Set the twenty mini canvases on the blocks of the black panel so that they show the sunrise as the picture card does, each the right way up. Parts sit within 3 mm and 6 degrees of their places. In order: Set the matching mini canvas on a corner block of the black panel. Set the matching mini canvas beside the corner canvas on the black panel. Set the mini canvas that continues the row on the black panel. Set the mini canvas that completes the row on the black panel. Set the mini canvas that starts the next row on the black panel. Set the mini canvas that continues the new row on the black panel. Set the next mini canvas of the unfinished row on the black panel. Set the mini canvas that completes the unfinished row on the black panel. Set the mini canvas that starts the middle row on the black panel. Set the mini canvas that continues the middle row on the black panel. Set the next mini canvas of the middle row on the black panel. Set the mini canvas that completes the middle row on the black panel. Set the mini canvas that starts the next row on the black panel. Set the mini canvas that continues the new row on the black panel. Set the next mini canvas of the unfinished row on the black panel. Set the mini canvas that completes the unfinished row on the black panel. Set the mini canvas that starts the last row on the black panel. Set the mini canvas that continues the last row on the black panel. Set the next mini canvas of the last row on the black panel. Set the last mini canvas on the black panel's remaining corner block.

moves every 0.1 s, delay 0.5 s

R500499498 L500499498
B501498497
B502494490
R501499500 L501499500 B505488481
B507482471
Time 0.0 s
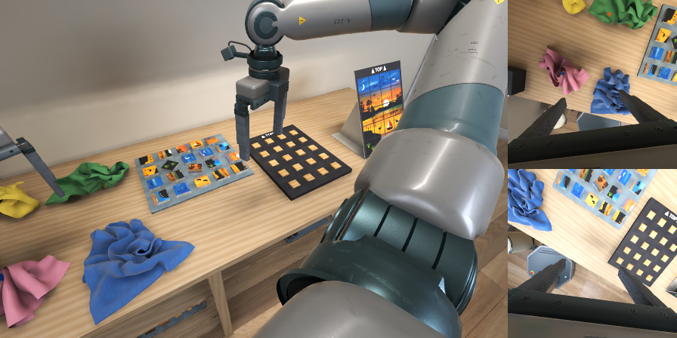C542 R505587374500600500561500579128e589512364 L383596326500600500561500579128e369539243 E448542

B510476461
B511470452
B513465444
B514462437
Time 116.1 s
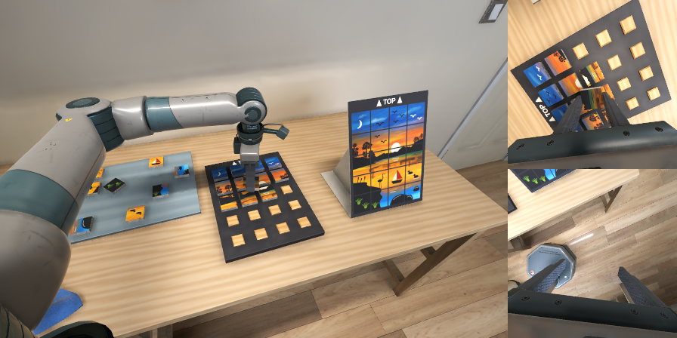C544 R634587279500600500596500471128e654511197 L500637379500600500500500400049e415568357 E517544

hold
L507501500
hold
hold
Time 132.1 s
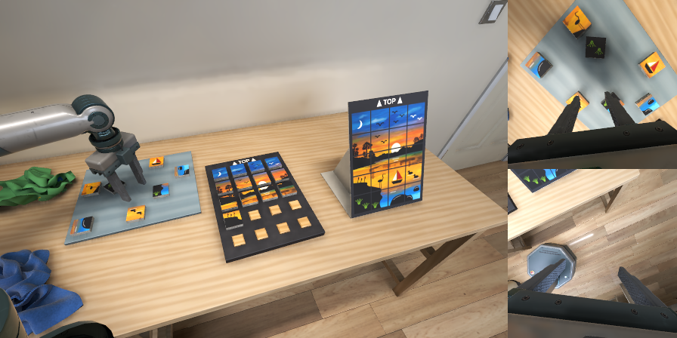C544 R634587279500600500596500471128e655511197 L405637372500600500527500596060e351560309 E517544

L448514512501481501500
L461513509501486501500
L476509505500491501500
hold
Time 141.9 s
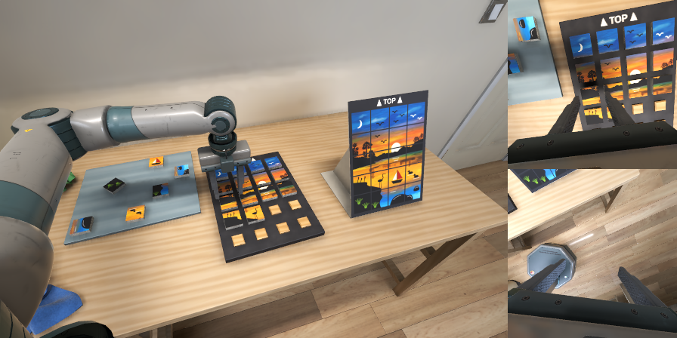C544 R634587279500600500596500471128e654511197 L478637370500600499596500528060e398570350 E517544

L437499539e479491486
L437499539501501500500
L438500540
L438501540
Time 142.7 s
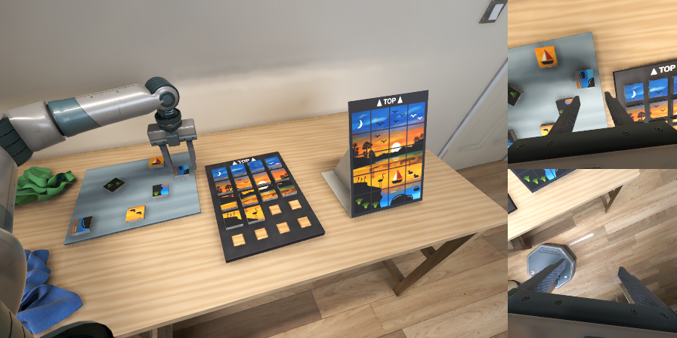C544 R634587279500600500596500471128e655511197 L438637396500600499597500525060e377566338 E517544

L467513521501501501500e507503505
L480509512e505500504
hold
hold
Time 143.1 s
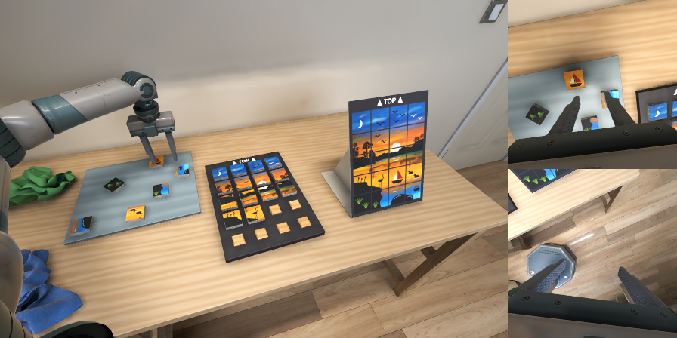C544 R634586279500600500596500471128e655511197 L419639409501600499597500524060e375565336 E517544

hold
L500499500500500500500
hold
hold
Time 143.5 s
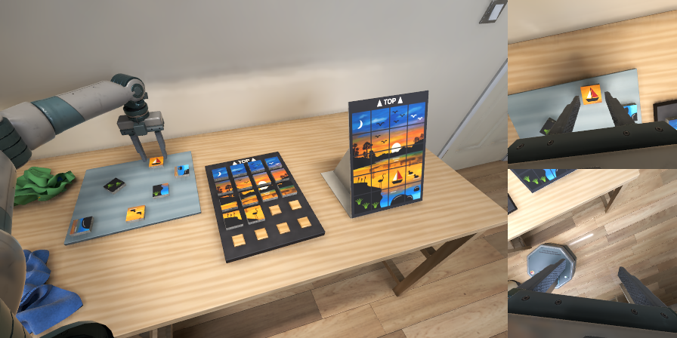C544 R634587279500600500596500471128e655511197 L408643415500600500597500523060e376567337 E517544

L500499499
hold
hold
hold
L501499499
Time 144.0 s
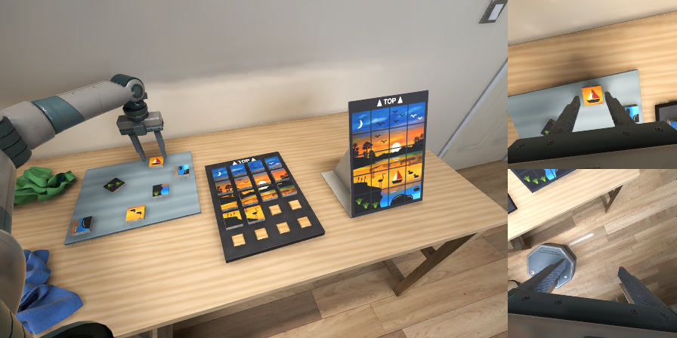C544 R634587279500600500596500471128e655511197 L408643416500600500597500523060e377566337 E517544

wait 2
L500505498
L499511498
L499515498
L499514498
L500510499
L500506499
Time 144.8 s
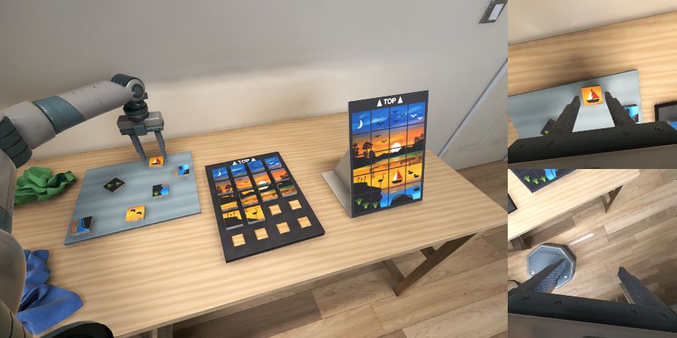C544 R634587279500600500596500471128e655511197 L408643416500600500597500523060e377566337 E517544

hold
hold
hold
L500499499500500500485
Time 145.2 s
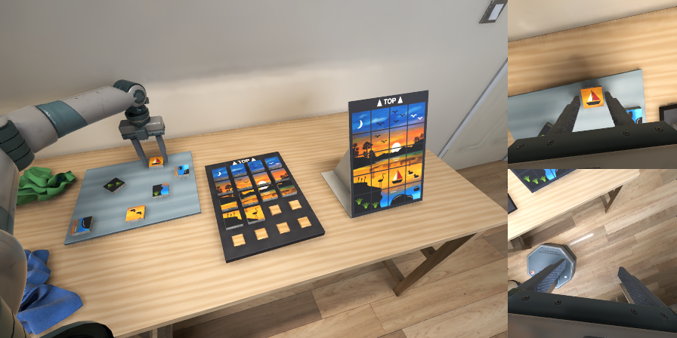C544 R634587279500600500596500471128e655511197 L408648415500600500597500523060e377568337 E517544

hold
hold
L500499499500500500493
L499496499
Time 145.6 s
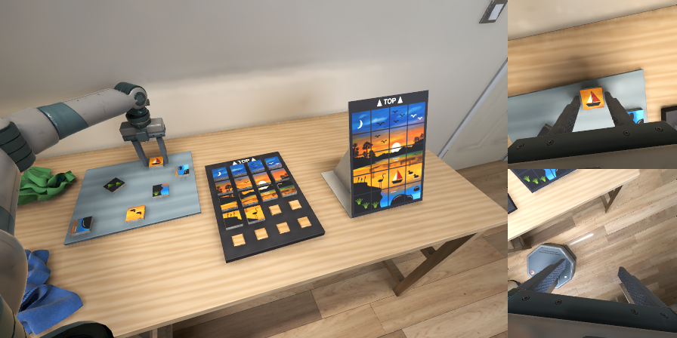C544 R634587279500600500596500471128e655511197 L408649415500600500597500523060e377569337 E517544

L499489499
L502481498500500500504
L506475496
L516474491
L529474485
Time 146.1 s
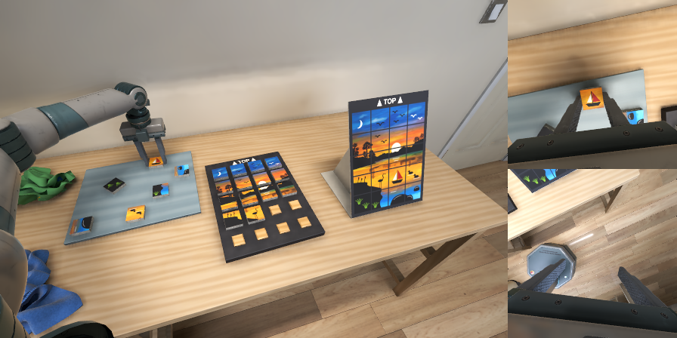C544 R634587279500600500596500471128e655511197 L408649415500600500597500523049e377569337 E517544

L542479478
L553485472500499500500e504495504
L560492468
L564496465
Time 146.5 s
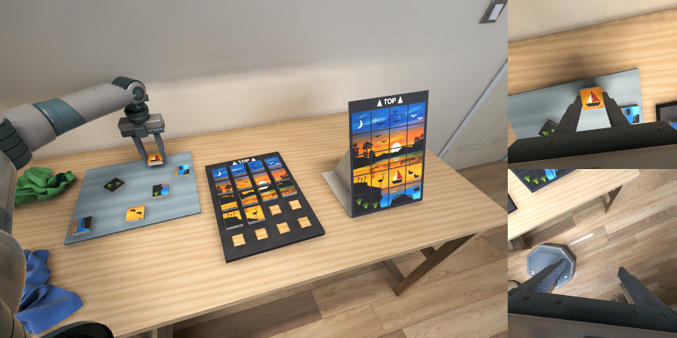C544 R634587279500600500596500471128e655511197 L409644415500600500597500523049e376567337 E517544

L565499464499499499500
L566499465
L565499465499499499500
L566499465e527505518
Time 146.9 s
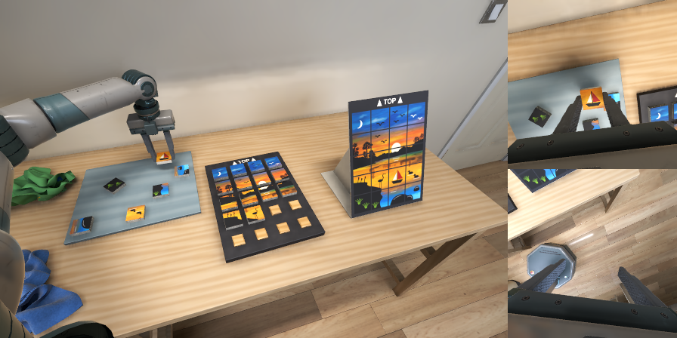C544 R634587279500600500596500471128e655511197 L423638408499600500597501524049e376565337 E517544

L565499465500499500500e530504519
L565499465e534505520
L565499465500499499500e537506520
L565499465499499499500e540508520
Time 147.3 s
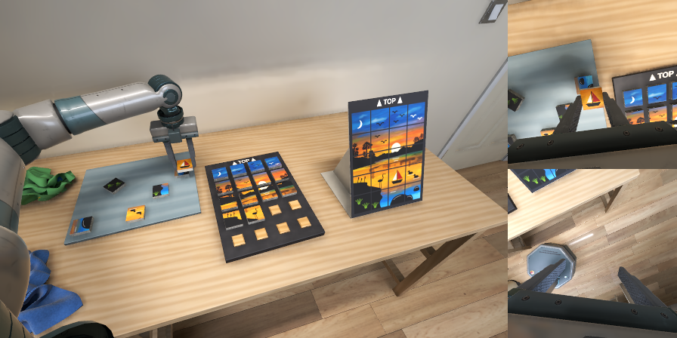C544 R634587279500600500596500471128e655511197 L443637397499600500597500525049e380566340 E517544

L565499465499499499500e546507521
L565499465
L565500465500499500500
L565501465
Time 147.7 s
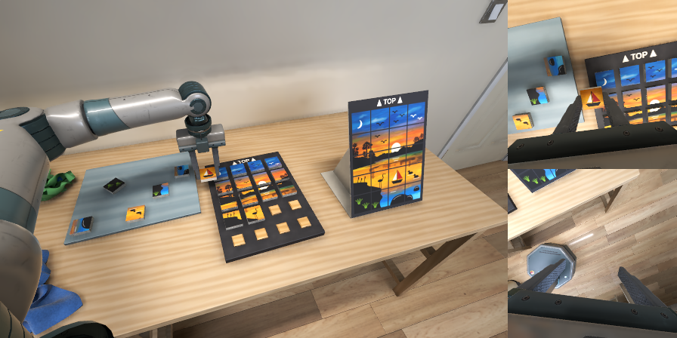C544 R634587279500600500596500471128e655511197 L465637387499600500597501526049e389568345 E517544

L563504466500499499500
L559507468500499499500
L551509472e547510508
L541509478e540507506
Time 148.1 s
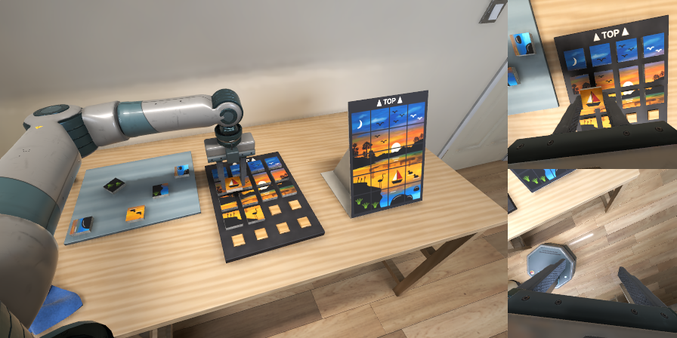C544 R634587279500600500596500471128e654511197 L486637376500600500596501527049e402570352 E517544

L528507484
L515504491
hold
hold
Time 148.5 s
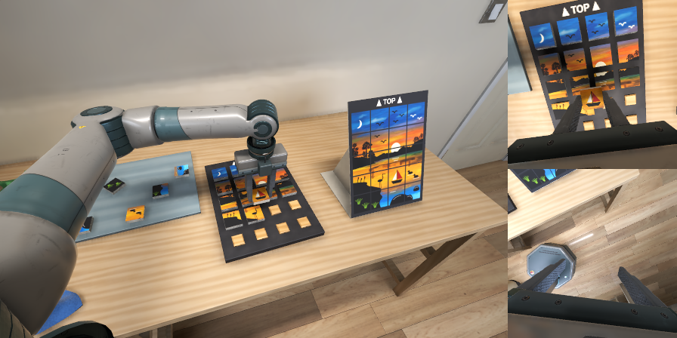C544 R634587279500600500596500471128e654511197 L506639365499600500596501528049e419573357 E517544

hold
hold
hold
hold
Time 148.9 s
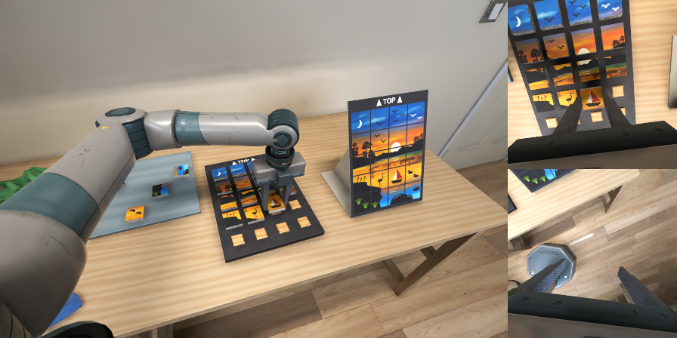C544 R634587279500600500596500471128e654511197 L515641361500600500596500528049e430575359 E517544

hold
L499499500
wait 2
L499505500500499500500
L499511499
L499514499
L499513499500499500500
L499510499
L499508500
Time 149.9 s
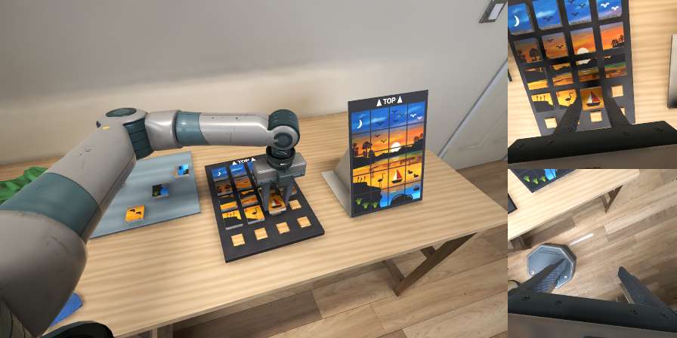C544 R634587279500600500596500471128e654511197 L515641361500600500596500528049e430575359 E517544

L499505500
L499503500500500500510
L499501499500500500505
hold
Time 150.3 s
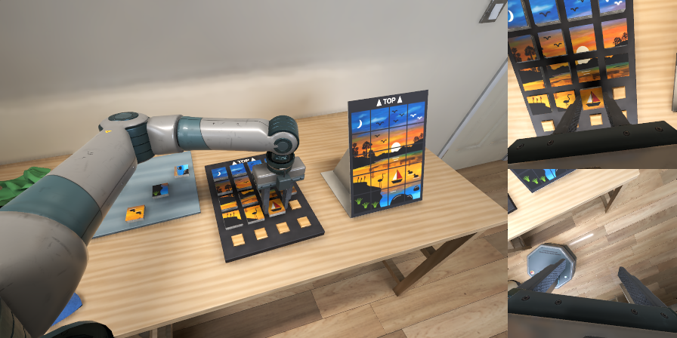C544 R634587279500600500596500471128e654511197 L515645361500600499596500529049e430577358 E517544

hold
L499498499
L499492499
L498485500
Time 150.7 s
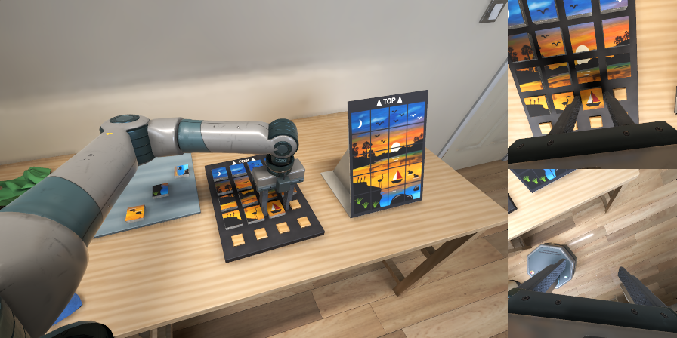C544 R634587279500600500596500471128e654511197 L515647361500600499595500530059e430579358 E517544

L493479500
L486477500
L472478499
L458481498500501500506
L445487498
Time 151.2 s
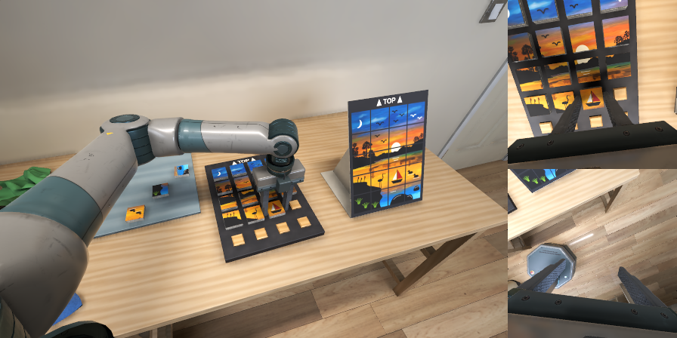C544 R634587279500600500596500471128e654511197 L515646360500600499596500530054e430579358 E517544

L436492498e438491485
L430496498500501500500e434491480
L428498497e433490476
L427499497
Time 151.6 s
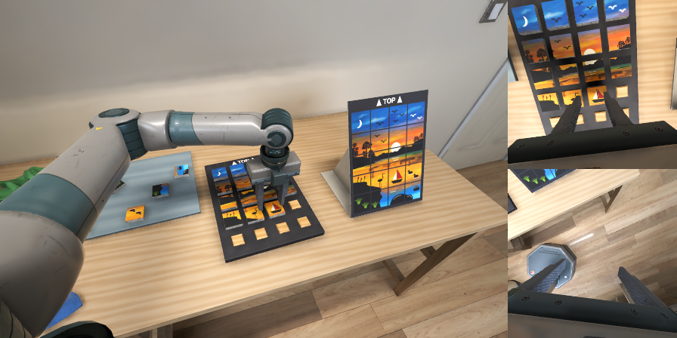C544 R634587279499600500596500471128e654511197 L510640361500600500596500530054e426575358 E517544

L428499497500501500500
L428499498
L428500498499501501500
L427500498499501501500
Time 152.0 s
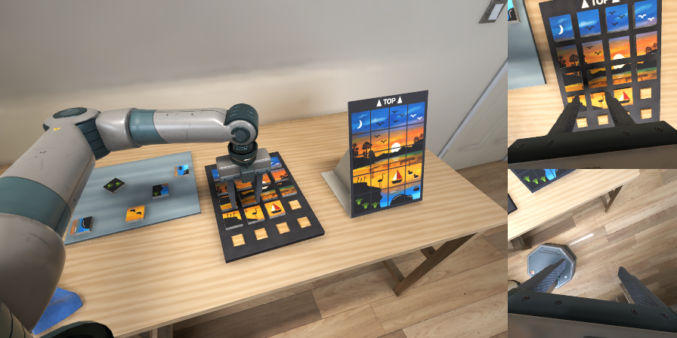C544 R634587279499600500596501471128e654511197 L490637360500600500596500528060e408572354 E517544

L428499497
L428499497500501500500
L428499497
L428501497500501500500
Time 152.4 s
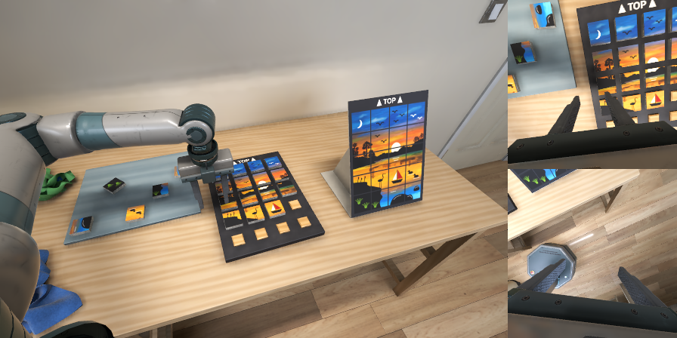C544 R634586279499600500596500471128e655511197 L467637360501600500596499528060e386569344 E517544

L429503498500501501500
L432507498500501501500
L438511498
L449512498
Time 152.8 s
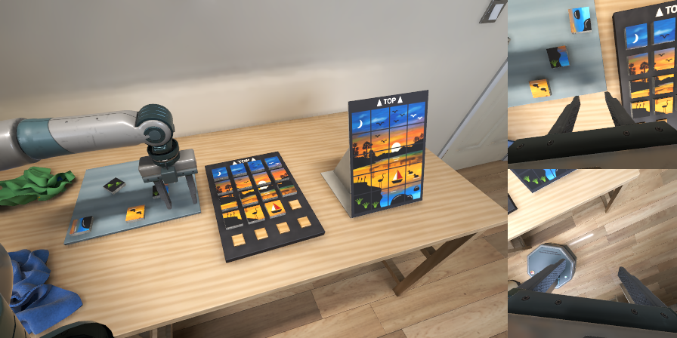C544 R634586279500600500596500471128e655511197 L444637359500600500596500526060e368566329 E517544

L461511498
L476507499
L488504499
hold
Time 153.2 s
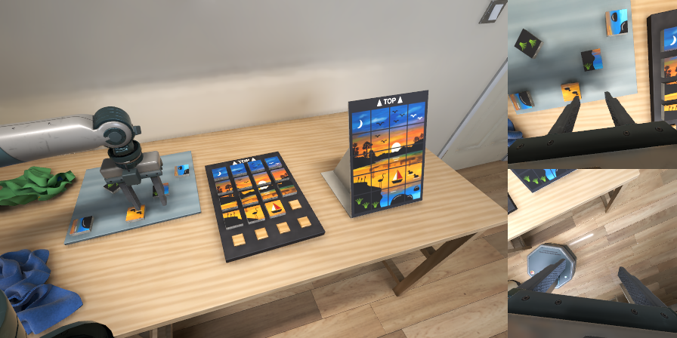C544 R634586279500600500596500471128e655511197 L422639359500600500597500525060e354562313 E517544

hold
hold
L500499499500501500500
hold
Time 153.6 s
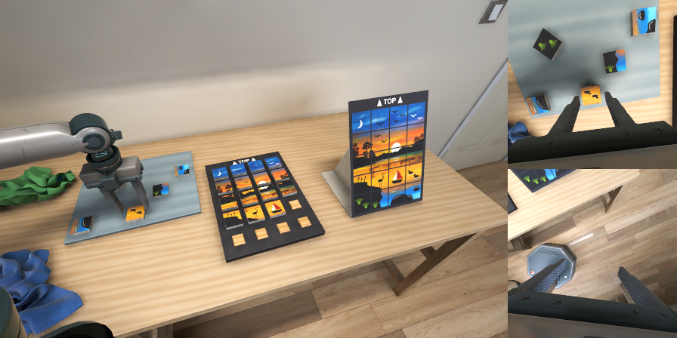C544 R635586280500600500596500471128e655511197 L410642358500600500597500525060e348559303 E517544

L500503499
L500509498
L500513497
L500514497
L500512498
L499508499
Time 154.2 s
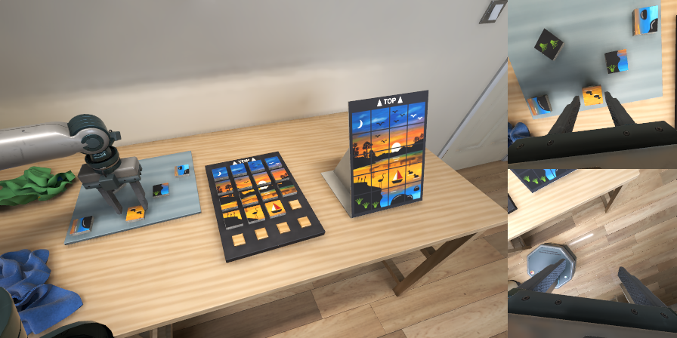C544 R635586279500600500596500471128e655511197 L410642358500600500597500524060e348559302 E517544

L499505500
hold
L500501499500500500485
hold
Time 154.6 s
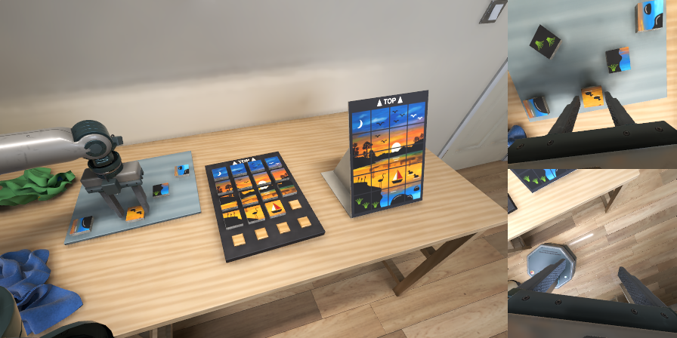C544 R635586279500600500596500471128e655511197 L410646358500600499597500524060e348560303 E517544

hold
L500499499500500500493
L500495499
L500488499
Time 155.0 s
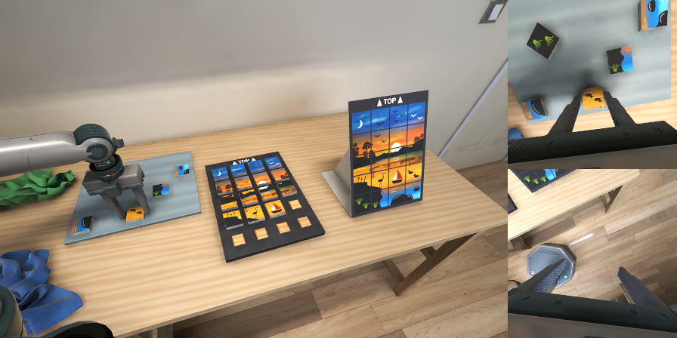C544 R635586279500600500596500471128e655511197 L410648358500600500597500524060e348560303 E517544

L502482500501502500504
L506478500501505500500
L515477500500511500500e504497509
L527477501500519500500e510499519
L539481502499528500500
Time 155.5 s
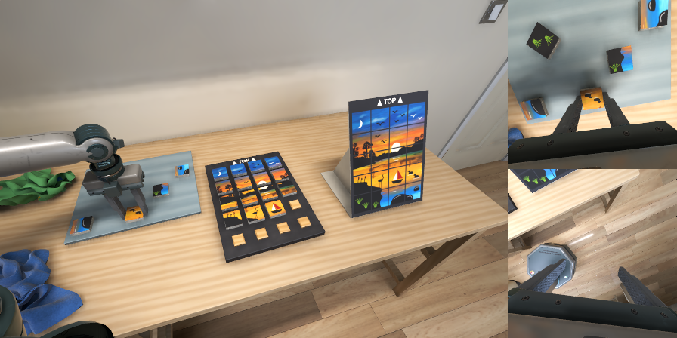C544 R635586279500600500596500471128e655511197 L410648358500600499597500524049e348560303 E517544

L550486503500536500500
L557491503500542500500
L560495502500544500500
L562497503500545500500
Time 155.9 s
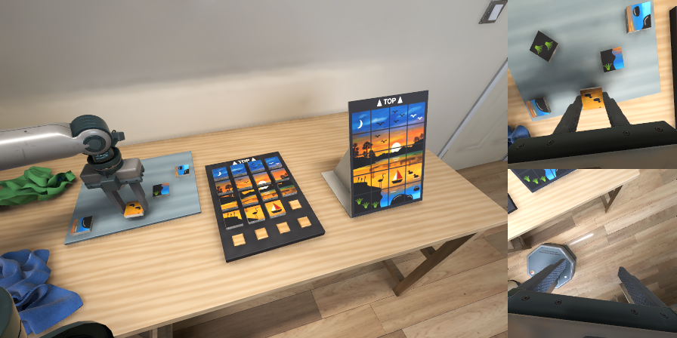C544 R635586280500600500596500471128e655511197 L412642358500600500598500517049e348559303 E517544

L562499503500545499500
L562499503500545499500e545509546
L562499503500545499500
L562499503501545500500
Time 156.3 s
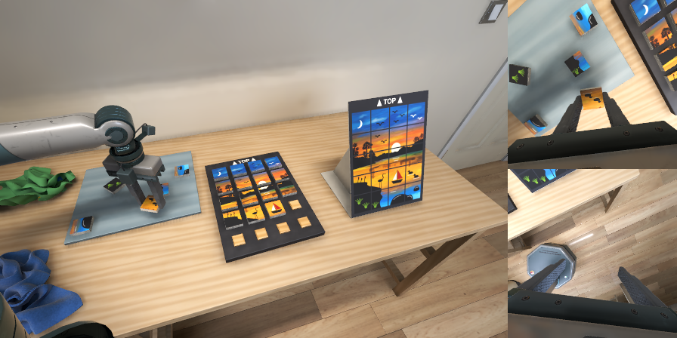C544 R635587279500600500596500471128e655511197 L428637359500600500597500478049e355561314 E517544

L562499503501546500500
L562499502501546500500
L562499503500545499500
L562499503500545499500
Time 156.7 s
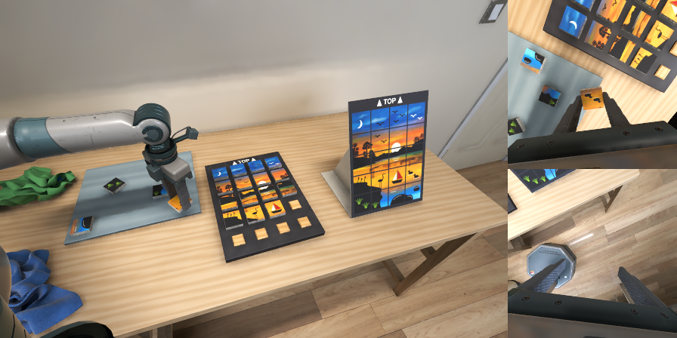C544 R634587279500600500596500471128e655511197 L448637360500600499575500433049e367565328 E517544

L562499503500545499500e559500530
L562499503501545500500
L562499503501545500500
L562499503501545499500
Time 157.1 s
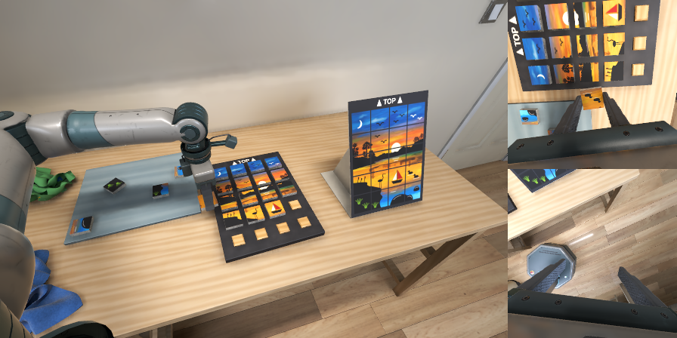C544 R634587279500600500596500471128e655511197 L468637362499600500532500405049e383568342 E517544

L562499503500546499500
L561500503500546499500
L561502503501545499500
L559504503501544499500
